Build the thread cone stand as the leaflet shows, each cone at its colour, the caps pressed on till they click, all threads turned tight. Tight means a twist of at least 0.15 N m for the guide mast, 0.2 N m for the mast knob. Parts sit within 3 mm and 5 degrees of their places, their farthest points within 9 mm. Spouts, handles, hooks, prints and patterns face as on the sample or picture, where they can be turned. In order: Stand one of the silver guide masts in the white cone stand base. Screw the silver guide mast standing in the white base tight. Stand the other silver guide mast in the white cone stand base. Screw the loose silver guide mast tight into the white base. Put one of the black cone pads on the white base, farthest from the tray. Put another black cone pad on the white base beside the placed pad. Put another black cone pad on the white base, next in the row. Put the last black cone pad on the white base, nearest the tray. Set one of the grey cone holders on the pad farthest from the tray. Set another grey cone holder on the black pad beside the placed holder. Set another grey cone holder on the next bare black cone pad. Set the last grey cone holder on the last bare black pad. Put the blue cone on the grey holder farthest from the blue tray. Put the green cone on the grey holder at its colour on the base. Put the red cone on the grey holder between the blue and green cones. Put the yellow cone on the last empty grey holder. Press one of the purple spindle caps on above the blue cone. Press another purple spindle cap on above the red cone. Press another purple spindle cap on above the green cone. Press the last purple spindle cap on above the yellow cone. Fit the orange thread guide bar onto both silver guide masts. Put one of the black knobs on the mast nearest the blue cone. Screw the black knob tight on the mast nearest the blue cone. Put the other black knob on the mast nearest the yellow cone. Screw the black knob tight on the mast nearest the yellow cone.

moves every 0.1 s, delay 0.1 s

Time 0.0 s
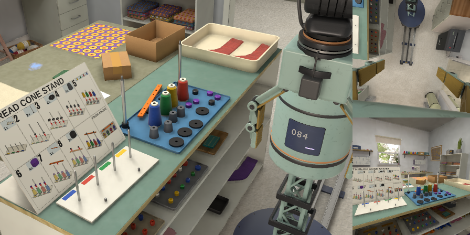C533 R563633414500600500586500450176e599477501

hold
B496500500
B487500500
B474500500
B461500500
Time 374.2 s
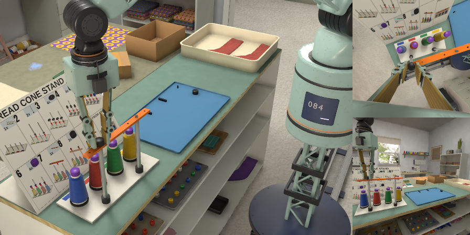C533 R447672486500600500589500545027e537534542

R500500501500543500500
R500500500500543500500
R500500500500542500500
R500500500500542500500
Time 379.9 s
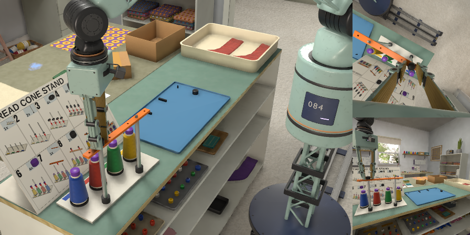C533 R447672487500600500482500402037e537534542

R500500500
hold
R500501500500501500482
hold
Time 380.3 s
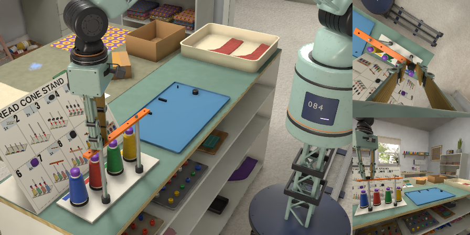C533 R447672487500600500486500401037e537534542

R500500500500500500500
hold
hold
hold
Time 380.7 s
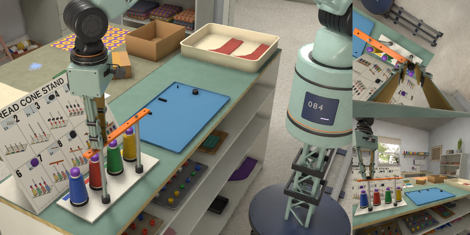C533 R447673486500600500486500401028e537534541

hold
hold
R500499500500501500500
R500499500500513500500
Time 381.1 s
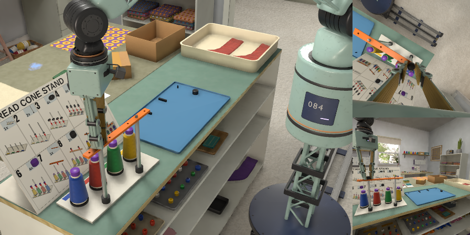C533 R447673486500600500486500401027e537534542

R500499500500528500500
R500499501500538500500
R500499501500540500500
R500499501500540500500
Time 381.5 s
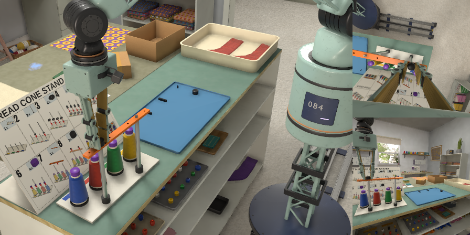C533 R447673486500600500447500415027e537534541

R500499500500540500500
R500499500500540500500
R500499500500539500500
R500499501500539500500
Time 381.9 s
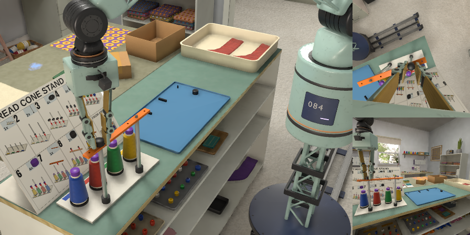C533 R447673486500600500412500452027e537534541

R500499501500539500500
R500499501500536500500
R500499500500531501500
R500499500500525501500
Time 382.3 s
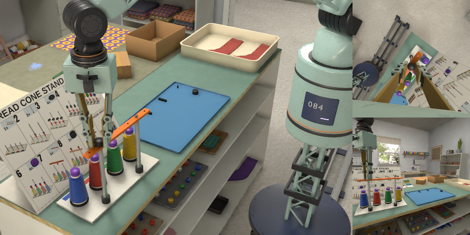C533 R447673486500600500401500511027e537535542

R500499501500520500500
R500499501500514500500
R500499501500510501500
R500499500500507500500
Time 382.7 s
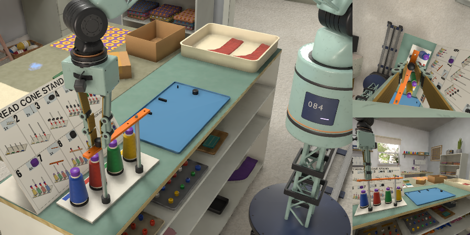C533 R447673486500600500406500534027e537534542

hold
hold
hold
R500499501
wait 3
R500498501500502500511
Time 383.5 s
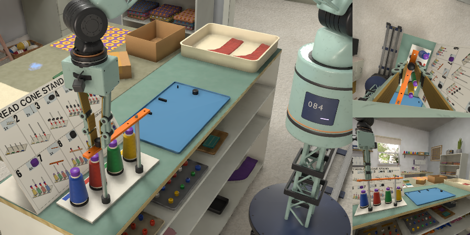C533 R447673486500600500407500537027e537534542

hold
hold
hold
hold
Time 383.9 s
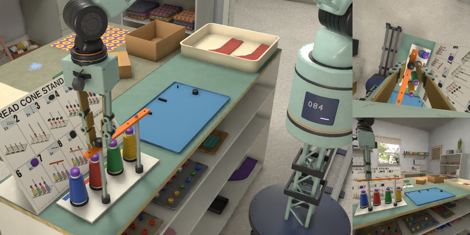C533 R447672487500600500408500539039e537534542

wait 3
R500501500
R500501499
hold
hold
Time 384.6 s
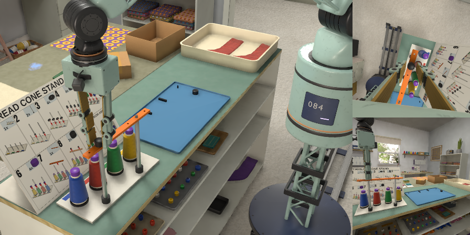C533 R447672487500600500408500539039e537534542

hold
R500491502
R500481505
R499474513500499501500
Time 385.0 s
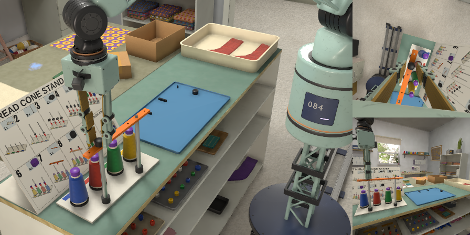C533 R447670487500600500408500539039e537534542

R498477523500498500500
R498488538501497499500
R499497551500497499500
R502508557500497500500
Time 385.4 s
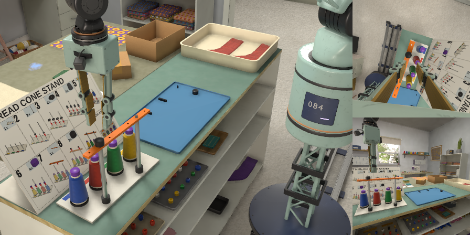C533 R446663499500600500407500536039e539526548

R504512557500496500500
R507515555501496499500
R509516556502496499500
R513516556502497499500
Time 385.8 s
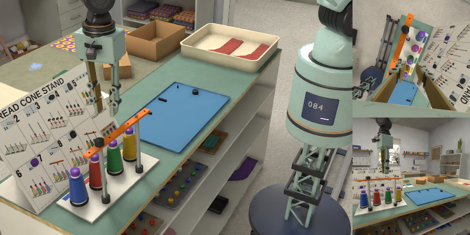C533 R448668522500600499405500531038e539519562

R516516554501497500500
R518515553501496500500
R520515553501496499500
R522515551502496499500
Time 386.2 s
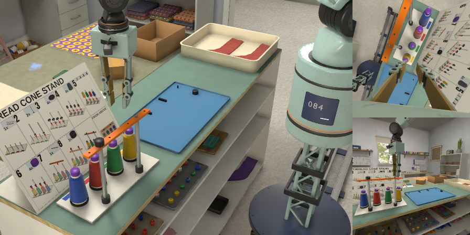C533 R455675545499600499403499526039e540513573

R524516551502497499500
R526516550502497499500
R527516550501497499500
R528516548501496499500
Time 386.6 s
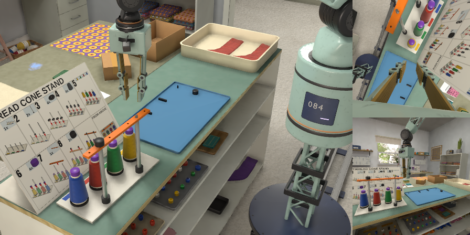C533 R465682567499600499402499521039e541509584

R529516548502496499500
R530516547502496499500
R531516547501497499500
R532516547501497499500
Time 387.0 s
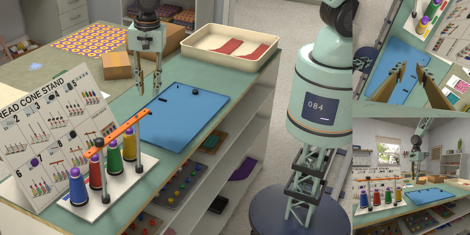C533 R478689586499600499401499515039e543505595

R532515546502496499500
R532516545502496499500
R532516546502497499500
R532516547501497499500
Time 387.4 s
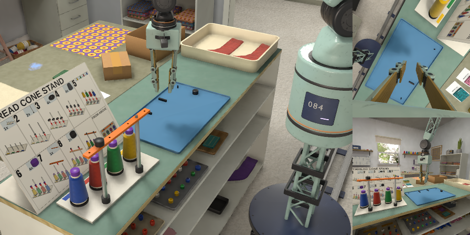C533 R491695606499600499400499510039e543504607

R532516546501496499500
R531517546501496499500
R530517546502497499500
R530518547502497499500
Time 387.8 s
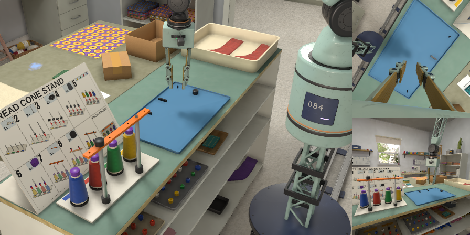C533 R504702625498600499400498504039e542505621

R529518547502497499500
R528520548501497499500
R526520547501496499500
R522521542
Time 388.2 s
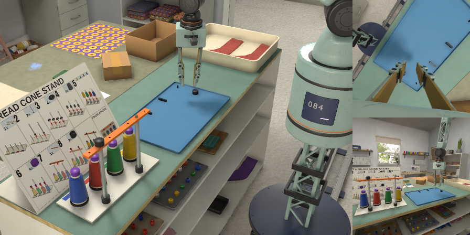C533 R517710645499600499400499500039e541509638

R517519535501498499500
R512517524501497499500
R507513515
R503509506
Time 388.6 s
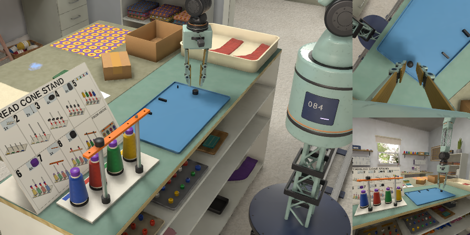C533 R523717659500600499400500496039e539515653

R501505502
hold
R500501500
hold
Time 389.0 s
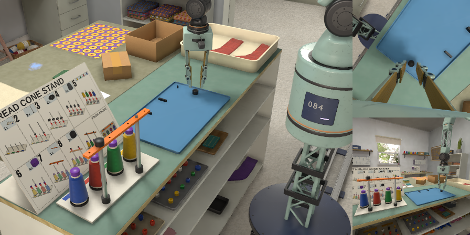C533 R524719659500600500400500496039e537517655

hold
R500508500
R500516500
R500520500
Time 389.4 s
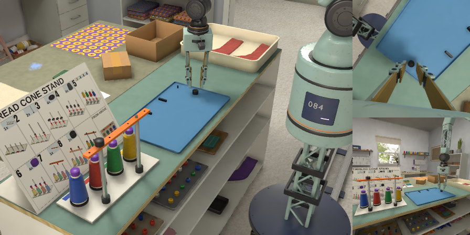C533 R524721659500600500400500496039e536518655

R500517500
R500511500
R500507500
R500502500
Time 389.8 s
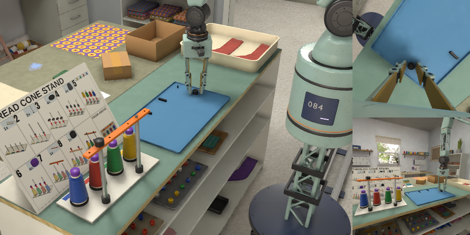C533 R523728659500600500400500496039e531525657

hold
hold
hold
R500500500500500500481
hold
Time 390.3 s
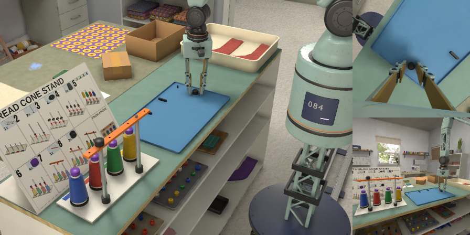C533 R523728660500600500400500496039e531525657

hold
hold
hold
hold
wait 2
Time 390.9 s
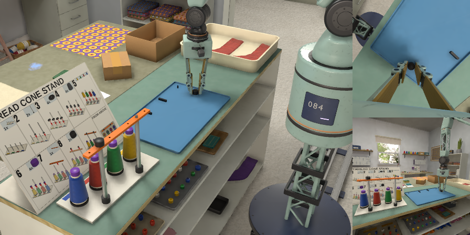C533 R523728659500600500400500496028e531525657

hold
hold
R500500500500500500490
hold
hold
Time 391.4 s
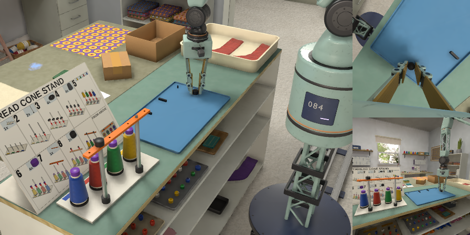C533 R523728659500600500400500496027e531526657

hold
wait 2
R499491498500499500500
R498480494500498500500
R494470484500495500500
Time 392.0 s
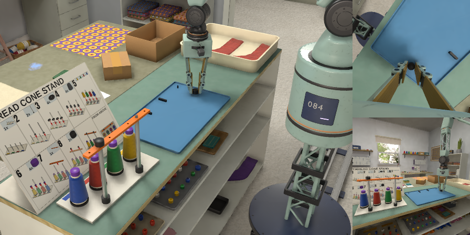C533 R523727659500600500400500496027e532524656

R490467474500492500500
R487467465500489499500
R485468459500487499500
R482471455499485499500
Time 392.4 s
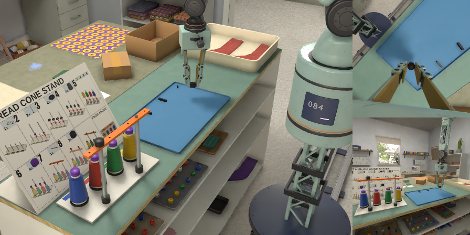C533 R519712648499600501402500483027e538512644

R481473453499485500500
R481476452499484500500
R481477451498484500500
R481479450498484500500
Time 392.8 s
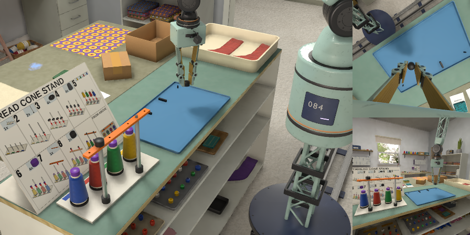C533 R511701628500600502408501461027e544504625

R481479450498484500500
R481480449498484500500
R480481450498484500500
R480481450498484500500
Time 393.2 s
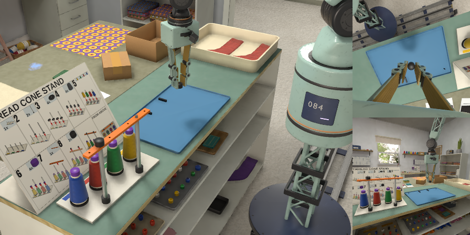C533 R503692608500600502419501441027e549499610

R480481450498484500500
R480481449498484500500
R480481450498484500500
R480481450498484500500
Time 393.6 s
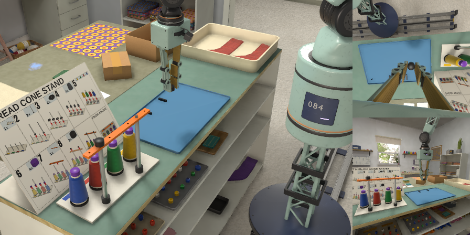C533 R495684587500600502435502424027e553497597

R481481450498484500500
R480481450498484501500
R480481450498484501500
R480481450498484500500
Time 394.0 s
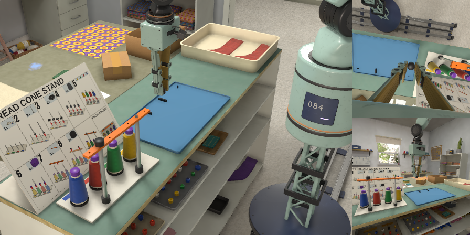C533 R487675566500600502454502411027e555496586

R480481449498484500500
R480482449498484500500
R480483450498484501500
R480486449498484501500
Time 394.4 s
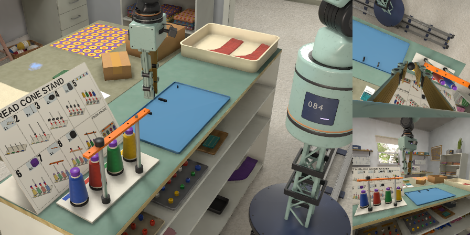C533 R480668548501600502474502404027e556498576

R480490450498484500500
R483497458498487500500
R487503469498490501500
R492507481498494501500
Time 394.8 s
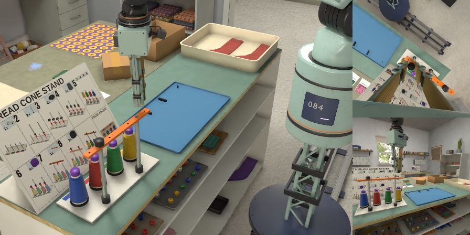C533 R472664526501600502497502400027e554503566

R496509491499497501500
R498509497499499501500
R499505500
hold
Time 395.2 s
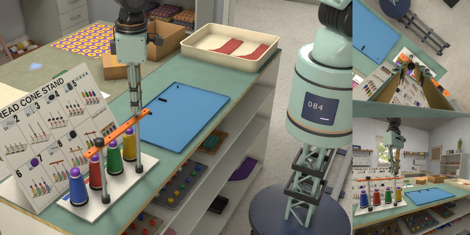C533 R470667522500600501501501400027e552507562

hold
hold
hold
R500503500
R500506500
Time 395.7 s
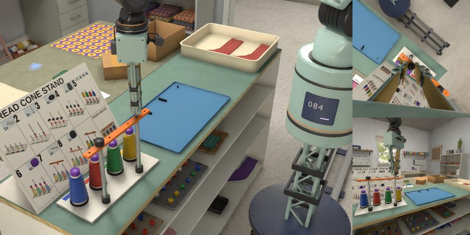C533 R470667523500600500501500400027e552507563

R500507500
R500506500
R500505500
R500504500
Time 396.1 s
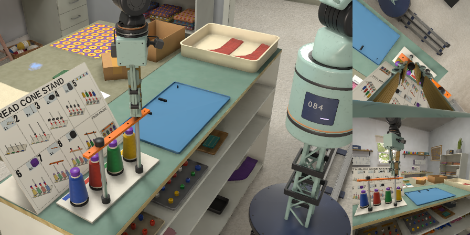C533 R470669523500600500501500400027e551508562

R500503500
R500502500
R500502500
R500502500
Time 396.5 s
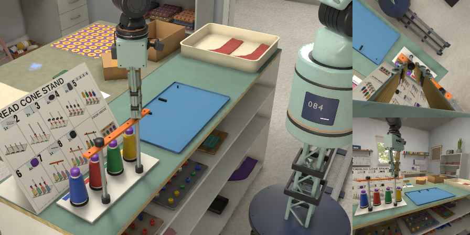C533 R470670523500600500501500400027e550508562

hold
hold
R500502500500517500500
R500502500500533500500
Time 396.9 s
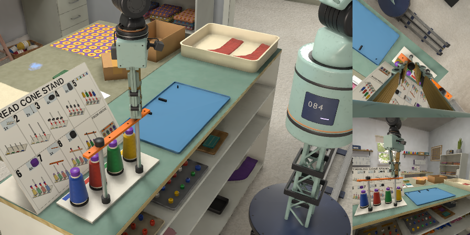C533 R470671523500600500500500400027e550508562

R500502500500541500500
R500502500500542500500
R500502500500542500500
R500502500500542500500
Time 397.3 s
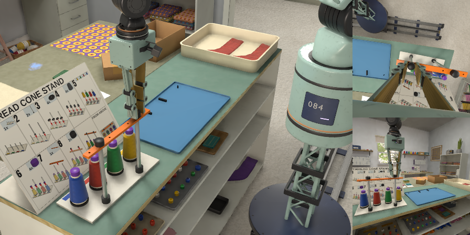C533 R470671523500600500451500413027e550508562

R500502500500542500500
R500502500500542500500
R500502500500542500500
R500502500500541500500
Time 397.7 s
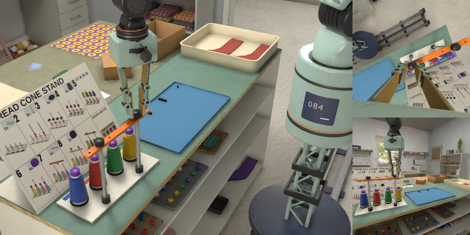C533 R470671523500600500410500457027e550508562

R500502500500542500500
R500502500500542500500
R500502500500542500500
R500502500500541500500
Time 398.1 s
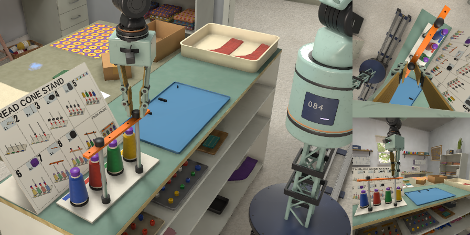C533 R470671523500600500403500523027e550508562

R500502500500539500500
R500502500500535500500
R500502500500528500500
R500502500500519500500
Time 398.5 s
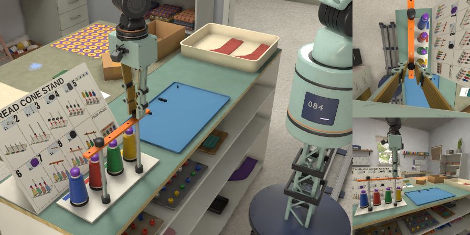C533 R470671523500600500428500569027e550508562

R500502500500511500500
hold
hold
R500500500
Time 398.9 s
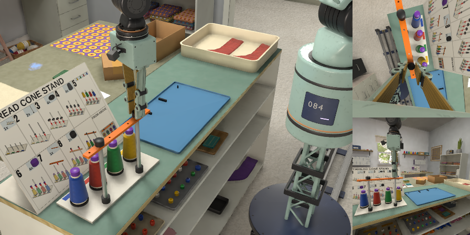C533 R470671523500600500438500578027e550508562

hold
hold
hold
R500500500500500500510
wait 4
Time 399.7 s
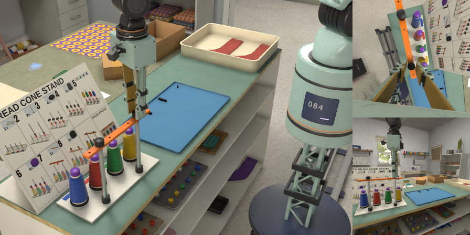C533 R470671523500600500438500578037e550508562

R500501500500490500500
R500501500500473500500
R500501500500461500500
R500501500500457500500
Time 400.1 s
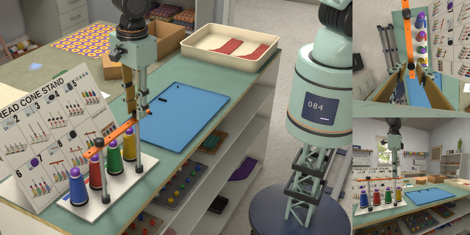C533 R470671523500600500425500566037e550509562

R500500500500457500500
R500500500500458500500
R500500500500458500500
R500500500500458500500
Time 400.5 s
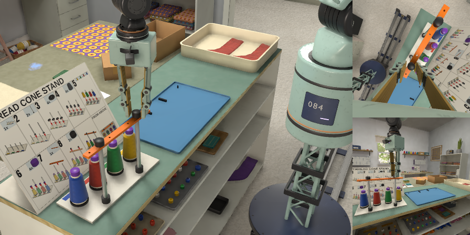C533 R470671523500600500401500510037e550508562

R500500500500457499500
R500500500500457499500
R500501500500458500500
R500500500500458500500
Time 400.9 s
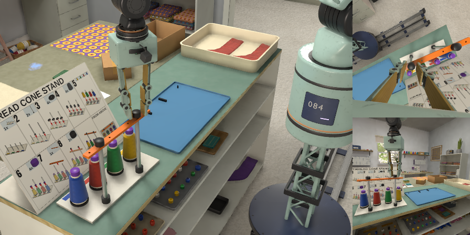C533 R470671523500600500414500450037e550509562

R500499500500458500500
R500500500500458500500
R500501500500458500500
R500500500500457500500
